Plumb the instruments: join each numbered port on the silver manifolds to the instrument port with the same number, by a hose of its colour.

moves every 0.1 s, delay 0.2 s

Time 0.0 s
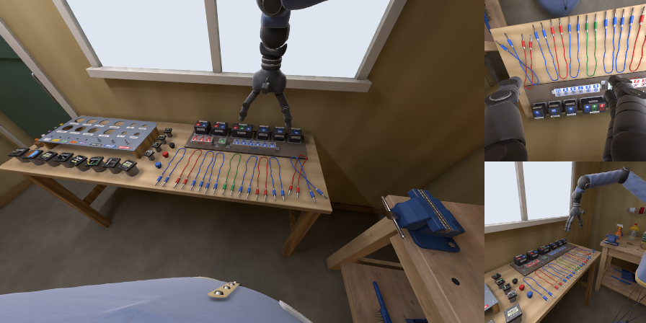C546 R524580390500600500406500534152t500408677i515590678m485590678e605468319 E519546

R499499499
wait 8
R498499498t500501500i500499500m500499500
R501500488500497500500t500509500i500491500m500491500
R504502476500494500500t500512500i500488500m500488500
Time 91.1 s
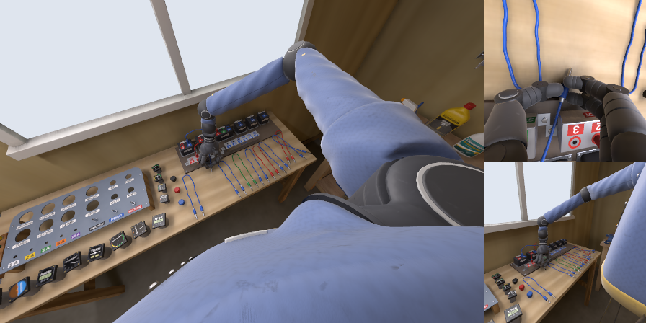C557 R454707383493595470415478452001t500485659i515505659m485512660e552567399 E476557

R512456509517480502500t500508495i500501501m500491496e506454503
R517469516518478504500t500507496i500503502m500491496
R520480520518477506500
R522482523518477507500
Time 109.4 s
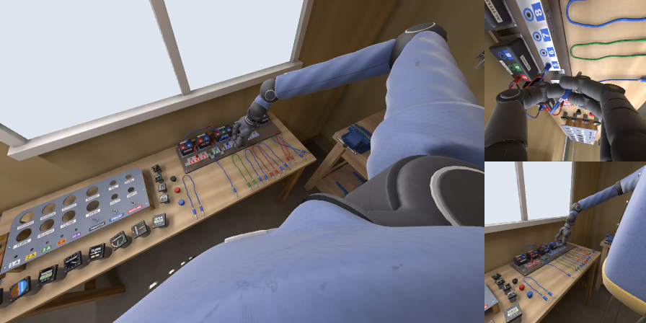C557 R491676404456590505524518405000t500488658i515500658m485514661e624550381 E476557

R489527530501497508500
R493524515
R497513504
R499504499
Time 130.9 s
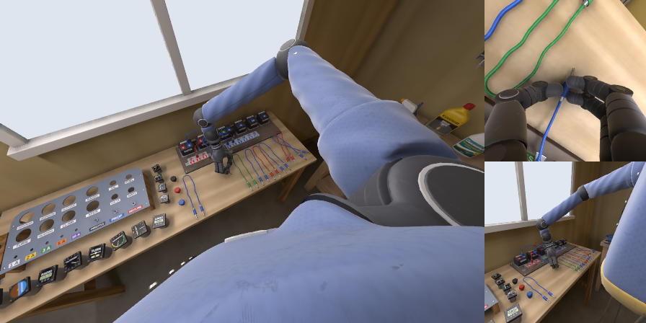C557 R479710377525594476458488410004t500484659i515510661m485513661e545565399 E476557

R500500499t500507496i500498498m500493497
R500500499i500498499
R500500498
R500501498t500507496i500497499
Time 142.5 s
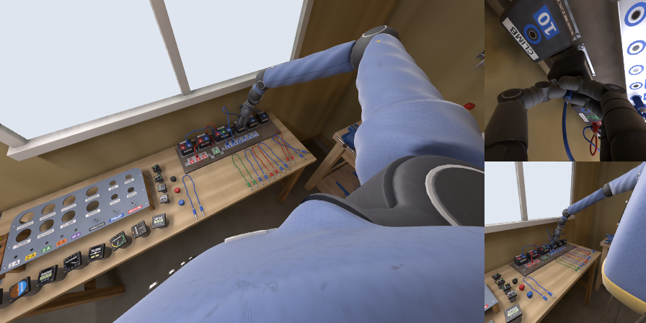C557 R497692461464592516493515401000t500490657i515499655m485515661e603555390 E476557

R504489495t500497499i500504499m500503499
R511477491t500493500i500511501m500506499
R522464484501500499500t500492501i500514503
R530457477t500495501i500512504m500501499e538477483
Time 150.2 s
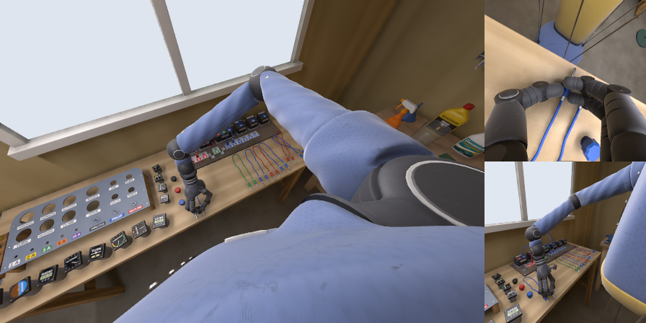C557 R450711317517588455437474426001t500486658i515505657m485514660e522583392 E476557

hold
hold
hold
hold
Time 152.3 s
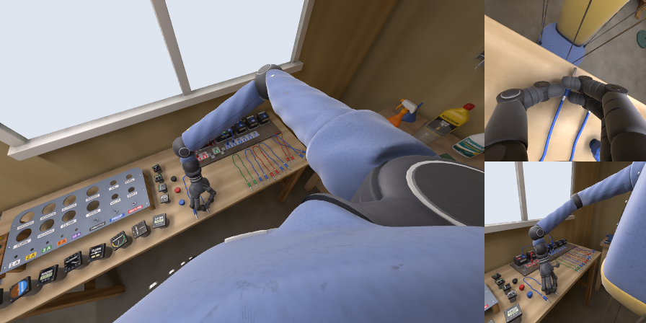C557 R455710320517588455438474426000t500488659i515502657m485515661e527582393 E476557

Rt500499500m500499500
Rt500498500i500502500m500501500
Rt500497500i500503500m500503500
Rt500496500i500505500m500505500
Rt500493500i500512501m500508500
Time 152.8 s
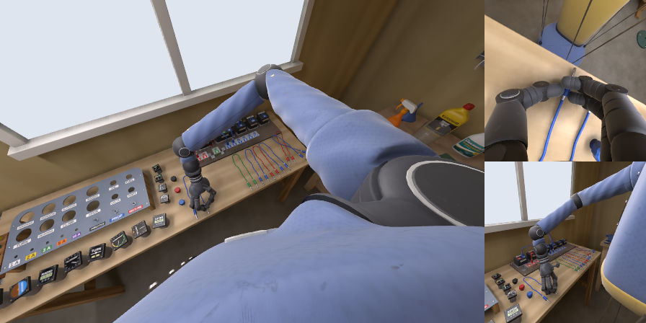C557 R455710320517588455438474426001t500486659i515503657m485516661e527582393 E476557

Rt500492500i500512502m500505499
Ri500509502m500500499
Rt500495500i500505502m500497499
hold
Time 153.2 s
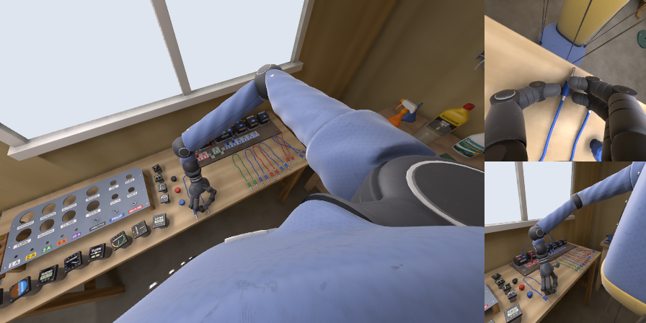C557 R455710320517588455437474426015t500480658i515515658m485522661e527582393 E476557

Rt500497501m500498500
Rt500498502
R500500499
hold
Rt500499502
R500499499501498499500
R500498499502492496500
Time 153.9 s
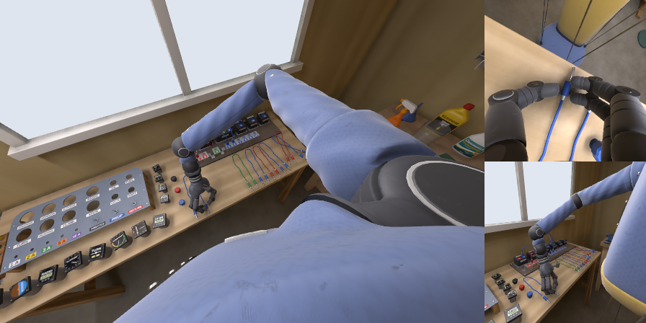C557 R455710320517588455437475426017t500478658i515518660m485519660e527582393 E476557

R499499498502491495500
R499501498t500501500
R500503498501498499500t500502499
R501499499500500500500
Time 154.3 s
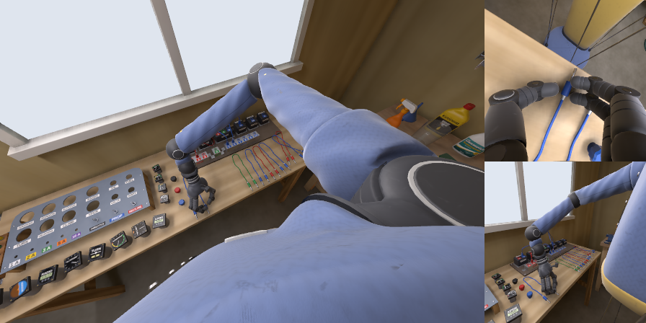C557 R455710320525588459443479421018t500478660i515518660m485519660e519580392 E476557

Rt500501500i500501501
hold
R499499498
hold
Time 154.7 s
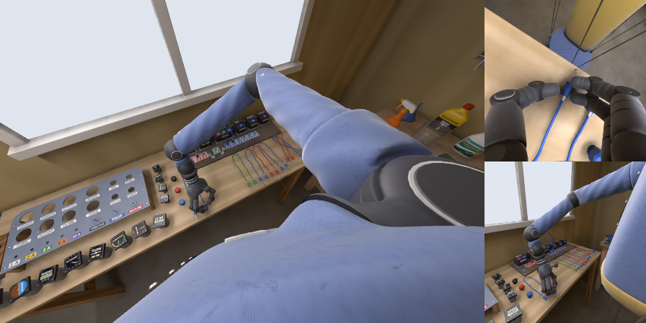C557 R455710320526588459443480420016t500480659i515518660m485519660e518580392 E476557

hold
Rt500505500i500495500m500495500
R500499499500499500500
Rt500504500i500495500m500495500
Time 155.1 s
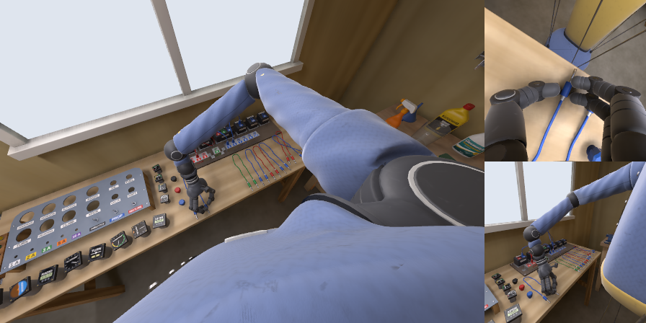C557 R455710320526588459443480420016t500480659i515518660m485519660e518580392 E476557

Rt500504500i500495500m500495500
Rt500501500i500495500m500498500
Rt500498499i500494499m500500499
R500500498t500502498i500499498m500497498
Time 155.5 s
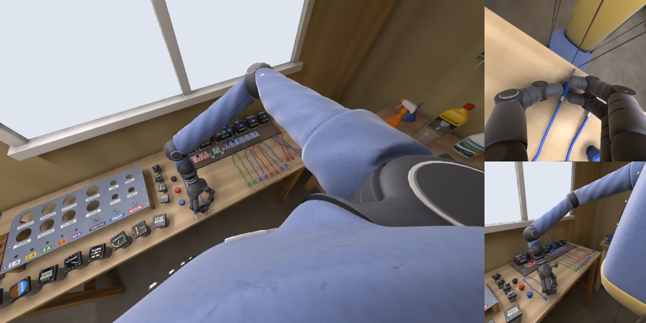C557 R455710320526588459444479420006t500485659i515513661m485514661e518580392 E476557

Rt500506497i500498498m500495498
R500500498t500507497i500497498m500494498
hold
R500501498t500507496m500493497
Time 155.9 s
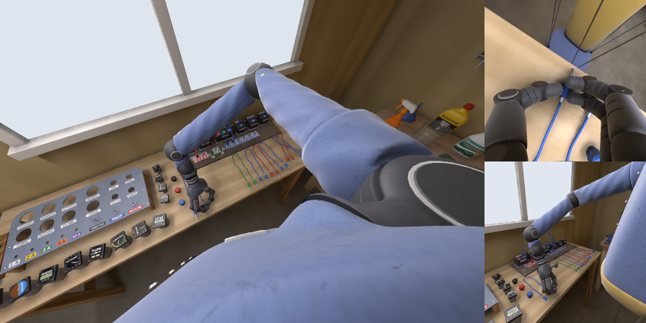C557 R455710320526588459444479420004t500485659i515509659m485513660e518580392 E476557

Ri500497498m500492497
Rt500508496i500497498m500492497
Rt500509495i500496498m500491497
R499500499
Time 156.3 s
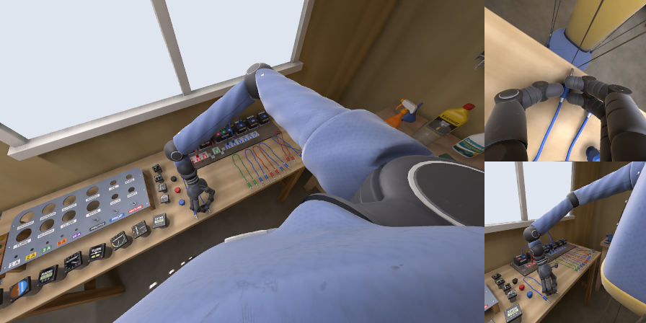C557 R455710320526588459444479420003t500485659i515508659m485513660e518580392 E476557

Rm500491496
R500500498t500509494
hold
hold
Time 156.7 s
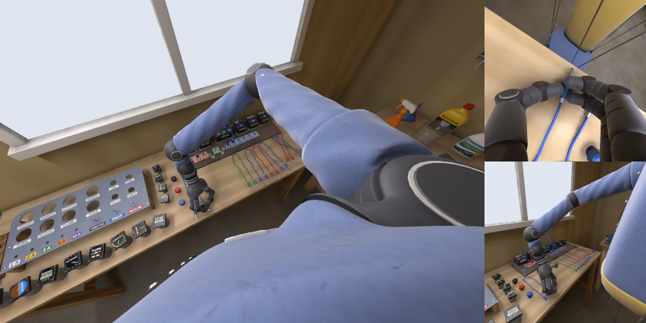C557 R455710320526588459444479420002t500486659i515507659m485513660e518580392 E476557

hold
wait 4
R500488498502499500500
R501474499503498502500
R504458505506496504500
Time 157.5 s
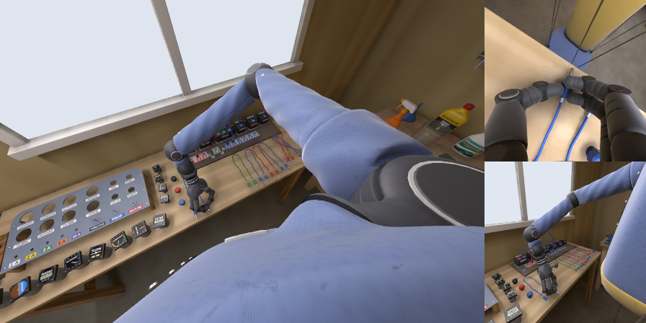C557 R455710320526588460444480420002t500486659i515507659m485513660e518580392 E476557

R510452514508493506500
R520461528510490508500i500498499e526453513
R529476541512489509500
R533484548513488510500
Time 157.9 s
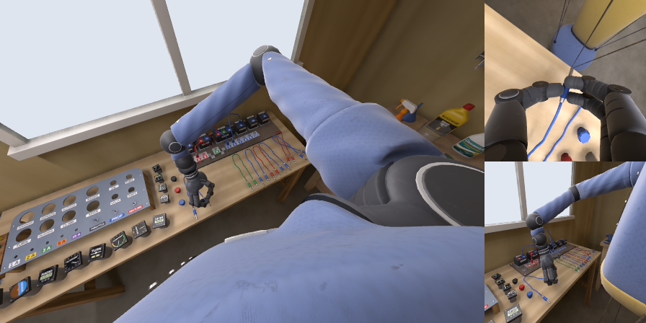C557 R458693324522593470452484414002t500486659i515507659m485513660e523568395 E476557

R533486549512488511500
R533487549512488512500
R533486548512488513500e575478502
R531487546511489513500
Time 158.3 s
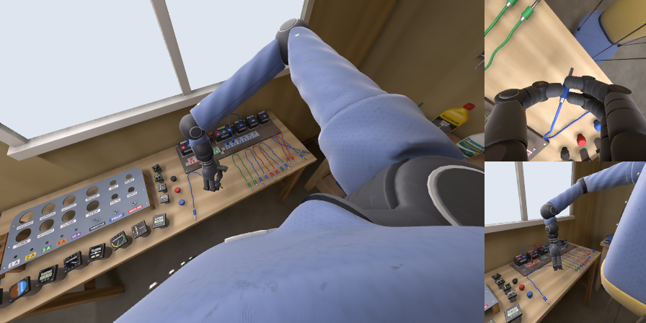C557 R471687345510599490469493405002t500486659i515507659m485513660e542553400 E476557

R528487545509490512500
R523488546509490512500e580492487
R519490550509489513500e577489483
R515490551508489514500e577492478
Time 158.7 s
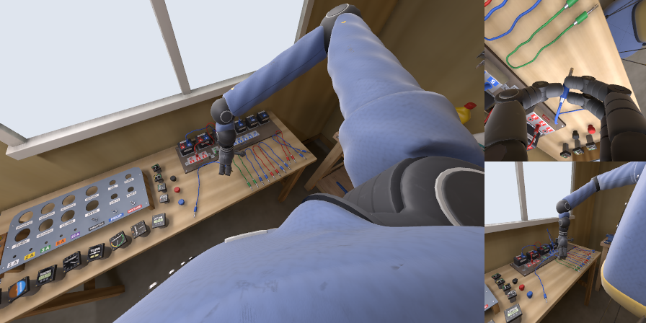C557 R483681366492600504485503401002t500486659i515507659m485513660e574545399 E476557

R514490553507489514500
R514490554507489515500
R514490557507489517500i500499500m500490495
R514489558506489518500e563510467
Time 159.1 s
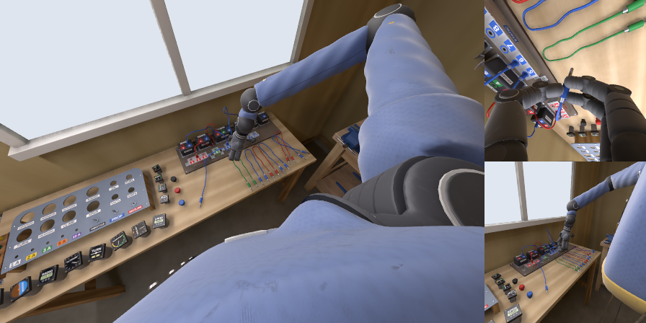C557 R489679385475596512499512401002t500486659i515507659m485513660e604543391 E476557

R514490559506488518500
R511497557505489516500
R505515551503492513500
R498528540502495509500e493520504
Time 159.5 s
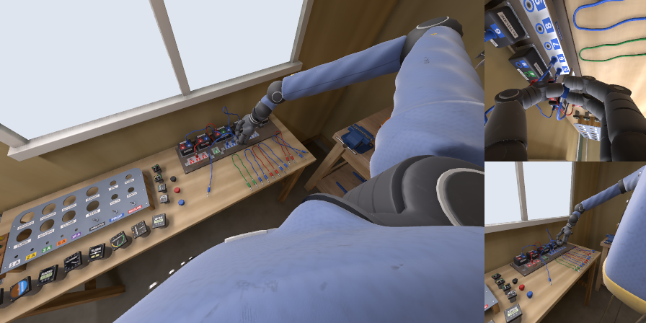C557 R494675410452586513512521403002t500486659i515508659m485513660e628546378 E476557

R494529524e485518509
R494520510e488513507
R496510501
hold
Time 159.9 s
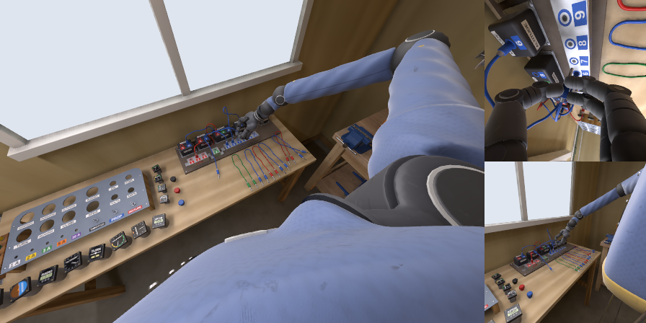C557 R495685428440579511517526405002t500486659i515508659m485513660e628553378 E476557

hold
hold
hold
hold
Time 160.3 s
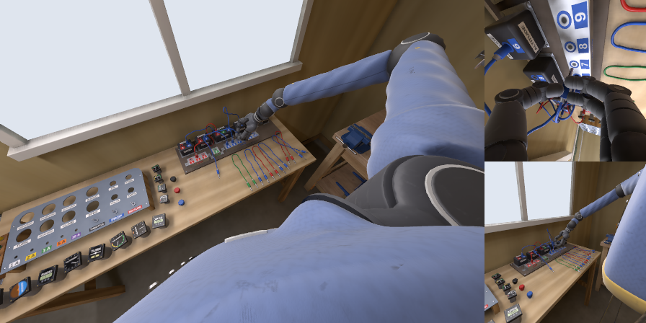C557 R494686428440579511517526405002t500486659i515508659m485513660e627555379 E476557

R498498499
hold
hold
R499498498t500510493i500500501m500489494
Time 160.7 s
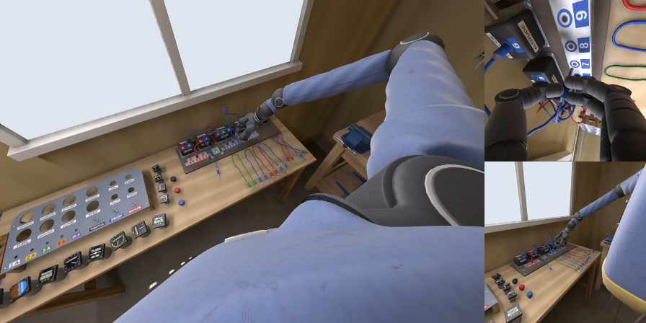C557 R494686428440579511516526405002t500486659i515508659m485513660e626555379 E476557

hold
Rt500509494m500490494
Rt500507495i500501501m500491495
hold
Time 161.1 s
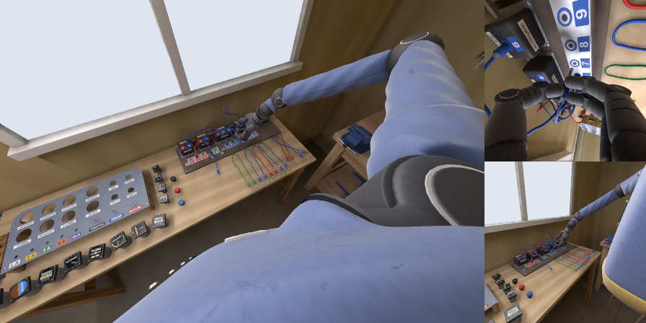C557 R494686428440579511516526405002t500486659i515508660m485513660e626555379 E476557

hold
hold
hold
R501498498
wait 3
R498503499
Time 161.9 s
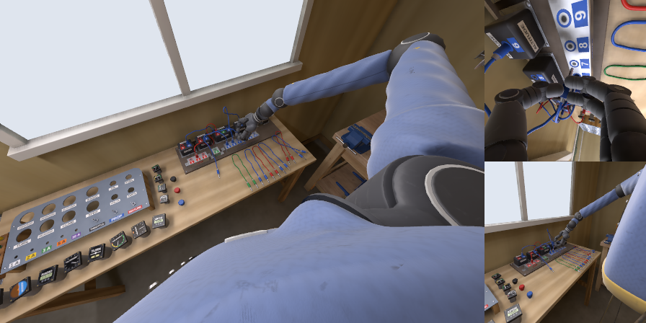C557 R494686428440579511516526405002t500486659i515508660m485513660e627555378 E476557

R497507498
R497510497
R497509498
R497507498
R496504498
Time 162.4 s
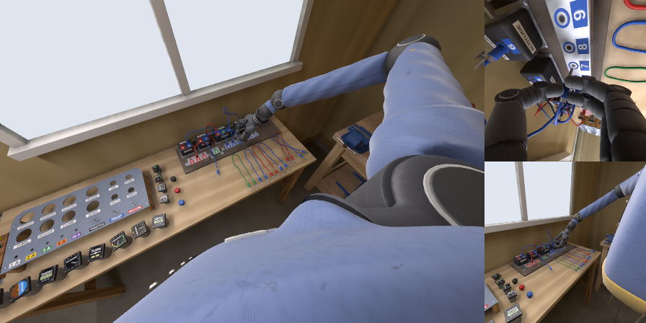C557 R493689428440579511517526405002t500486659i515508660m485513660e625556379 E476557

R495502498
R495501499
R497500499
hold
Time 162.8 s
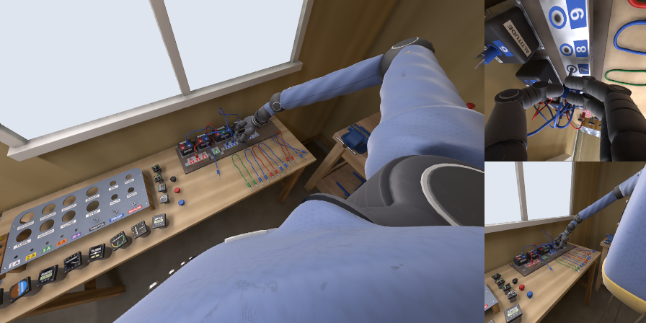C557 R492692427440579511517526405002t500486659i515508660m485513660e624558380 E476557

R500499498
R501499498
R503498499
R505497500
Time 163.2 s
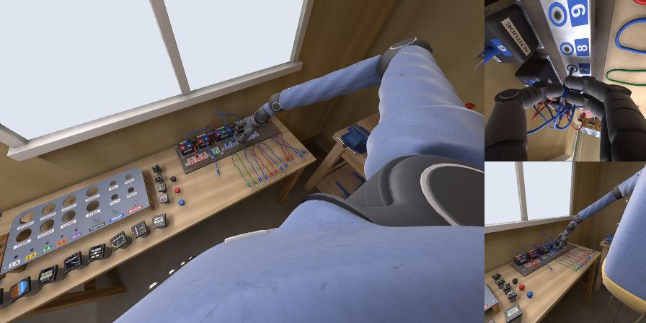C557 R491692428440579511517526405002t500486659i515508660m485513660e623558380 E476557

R507497500
R508498500t500504497i500499498m500495497
R508499500t500505497i500498498m500494497
R507500501t500506496m500493496
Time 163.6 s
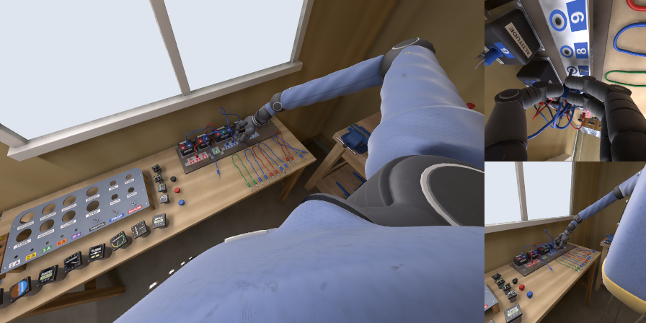C557 R493692428440579511516526405002t500486659i515508660m485513660e625558379 E476557

R505501500t500507496i500498499m500492496
R504501500t500508495i500498498m500490495e500500500
Rt500509494i500497498m500489494e500499500
hold
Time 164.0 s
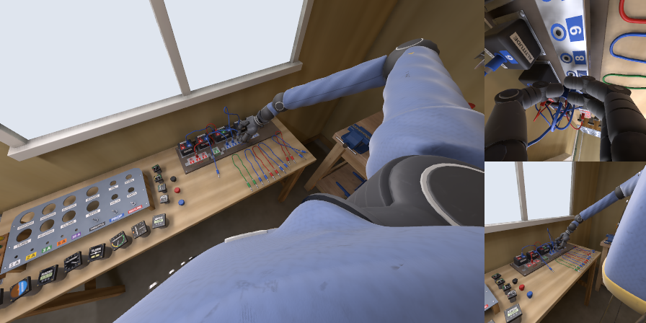C557 R496692429440579511516526405002t500486658i515507658m485514660e626558379 E476557

hold
hold
hold
hold
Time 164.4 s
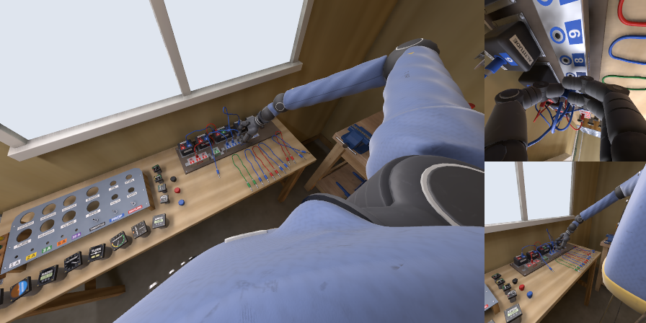C557 R497693429440579511516526405000t500486658i515504657m485514661e626558379 E476557

hold
R501500499t500514491i500495497m500485492
R501502499t500519487i500491495m500481490
R500503500i500492495m500480489
R500503499t500520487i500492496m500478488
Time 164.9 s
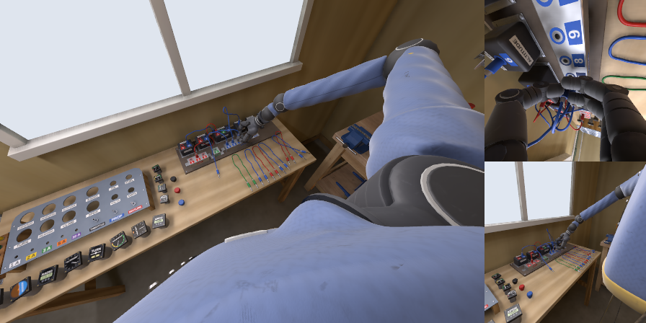C557 R497693429440579511516526405000t500488658i515502655m485515661e626558379 E476557

R501505499500500500500
R502507498
R502508498
R502509498
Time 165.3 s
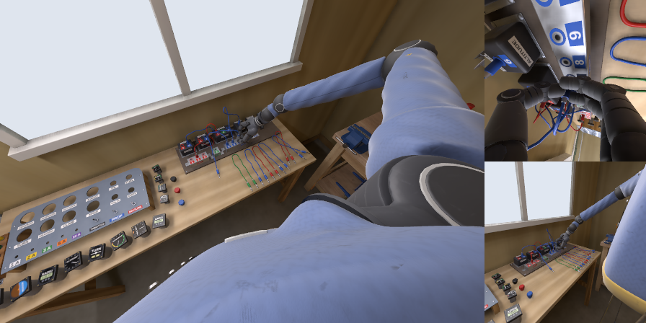C557 R496694429439578511516526405000t500489658i515500656m485515662e626559379 E476557

R502508498500500496500
R502507498499500491500
R502509498498500488500
R502510498497500486500
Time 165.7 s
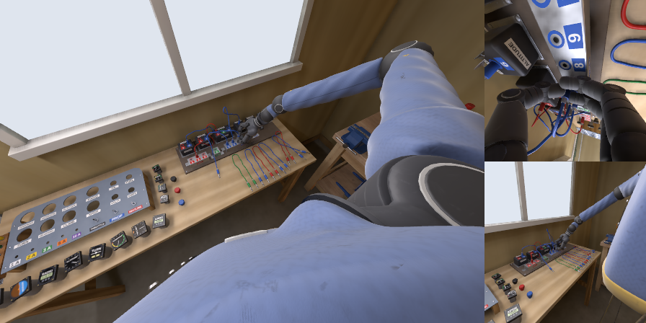C557 R496696429441580511517525405000t500489658i515500656m485515662e625560380 E476557

R503511498497500486500
R503512498498500486500
R503513498499500489500
R503510498
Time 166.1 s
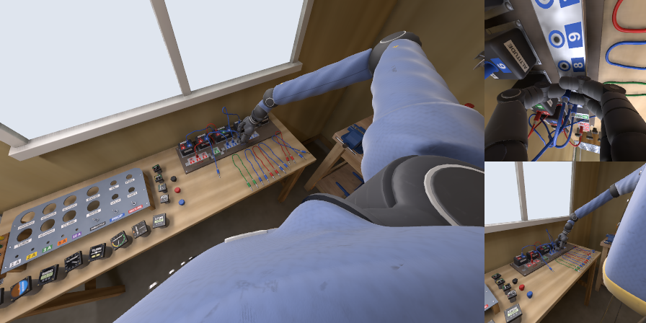C557 R496698430455589508521519404000t500489658i515500656m485515662e616556386 E476557

R503509498500500497500
R503511499
R503513499
R502515499500500499500
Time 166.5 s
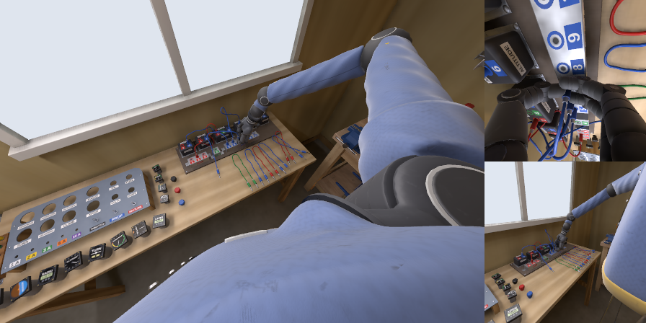C557 R496699430461592507522516404000t500489658i515499656m485515661e610555388 E476557

R502516499
R499499500500500500500
hold
hold
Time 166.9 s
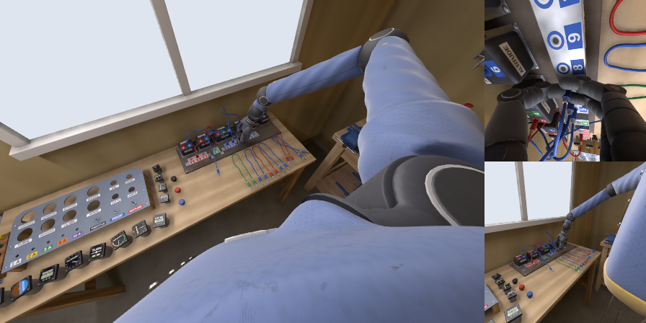C557 R496699431462592506522515404000t500489657i515500655m485515661e609555390 E476557

Rt500518487i500492495m500476487
hold
Rt500514491i500494496m500481491
Rt500505497i500498499m500493498
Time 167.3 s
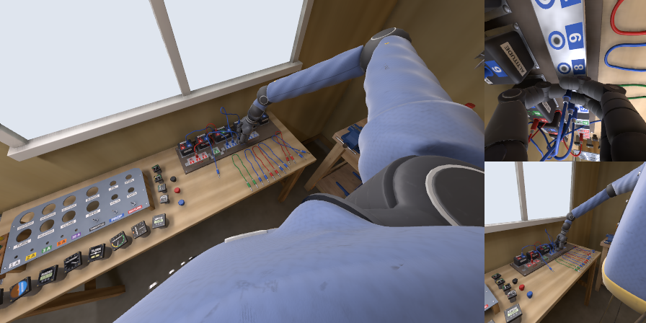C557 R496699429461592506522515404000t500490657i515500656m485516662e609555388 E476557

R500499498t500499500i500501500m500501500
Rt500498500i500502500m500502500
R500497498t500497500i500504500m500503500
R504488496t500496500i500505500m500504500
R512477494t500491500i500515502m500506498
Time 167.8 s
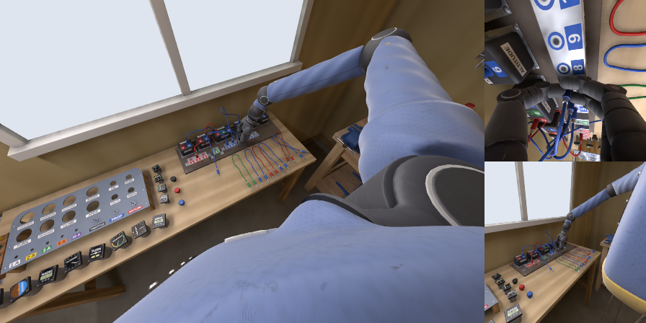C557 R496699429461592506522515404000t500488658i515501656m485518662e610555388 E476557

R524466490501500500500i500514503m500502498e528481487
R530460485501501499500t500496500m500498498
R521465475500507495500i500505502
R505478466498514490500m500497500
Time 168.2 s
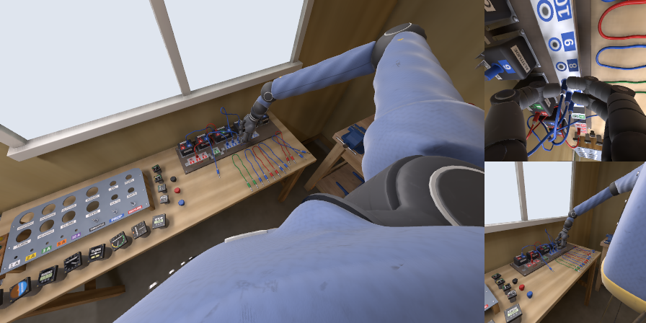C557 R502691427461592507522516404015t500480658i515513658m485522661e618550384 E476557

R483492462496519486500
R468504462494522484500m500499500e440503531
R462510463493523484500e432519531
R462510462492523485500e429521528
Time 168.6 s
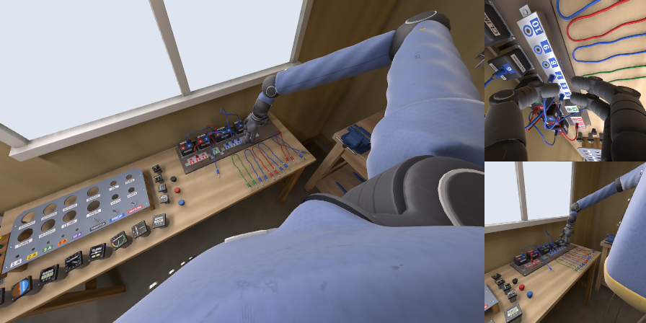C557 R504682416473596511506513401017t500479658i515518659m485519660e618544384 E476557

R464509461490523485500e423516525
R464509460489524486500e420513521
R462508461488524487500e425515515
R462511460487524487500e433521509
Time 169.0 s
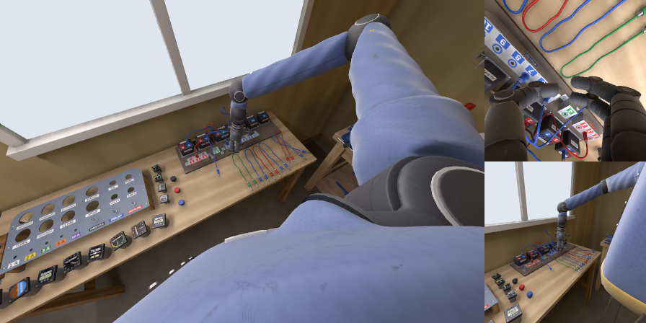C557 R493685402493600506479505402016t500479658i515518660m485519660e591549395 E476557

R461509462486524489500e436510506
R463513462486524491500e445512503
R470523470488520493500e462525499
R477534477490515496500e474538496
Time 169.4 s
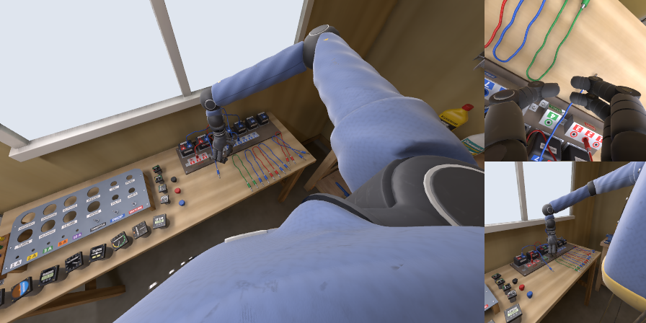C557 R476691383511598485442494419016t500479658i515518660m485519660e562556400 E476557

R488537486494509498500e482533496
R495528494e490521497
R499514498e497512498
R500504499
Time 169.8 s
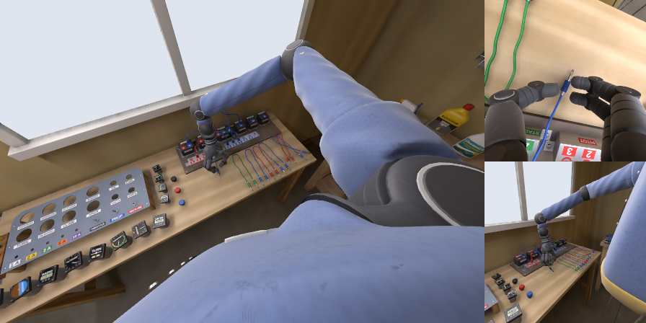C557 R467703373514594468425489435016t500479658i515518660m485519660e549567399 E476557

hold
hold
hold
R499501499499499500500
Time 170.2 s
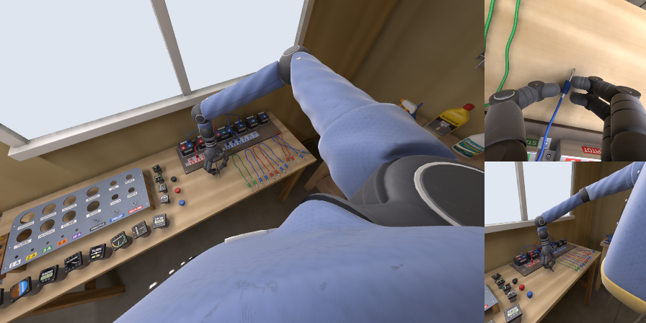C557 R467707373513594468424489436016t500479658i515518660m485519660e548570398 E476557

R500503498498499500500
R500505498
R500505499
R499504499
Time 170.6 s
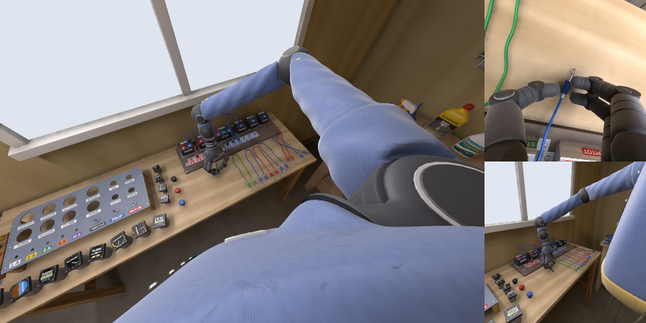C557 R467708373513593467425488435016t500479658i515518660m485519660e548570398 E476557

R500503499
R500503498
R500504499
R499504499
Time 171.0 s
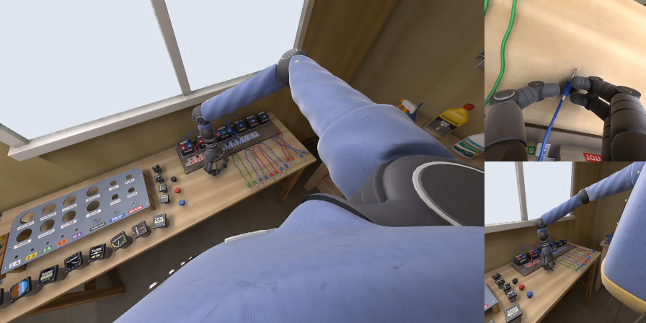C557 R467710373513593466425487435016t500479658i515518660m485519660e547572398 E476557

R500498499i500501502
Ri500502503
hold
hold
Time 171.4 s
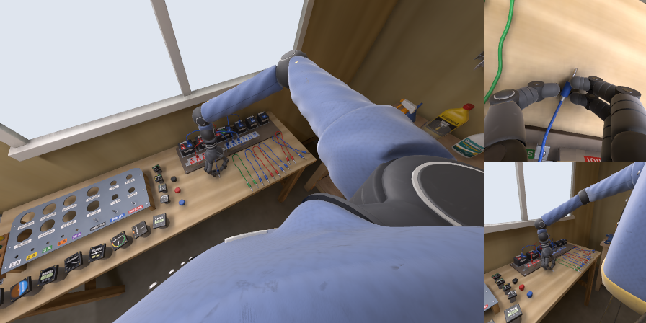C557 R467711373513593466425487435016t500479658i515517659m485519660e547573398 E476557

hold
hold
Rt500505501i500494500m500495500
hold
Rt500505500i500494499m500495500
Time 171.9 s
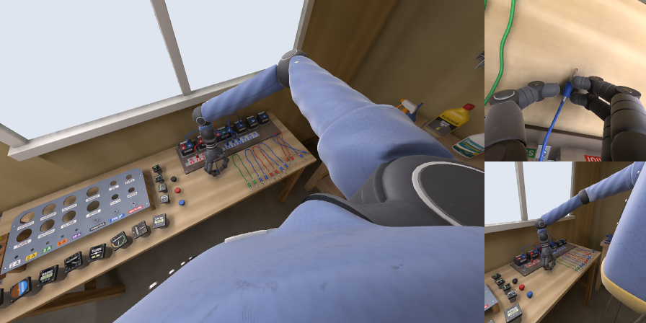C557 R467711373513593466425487435017t500479658i515519661m485519660e547573398 E476557

Rt500504500i500494500m500495500
Rt500499500i500494500m500499500
Ri500494499
R499500498t500503498i500498498m500497498
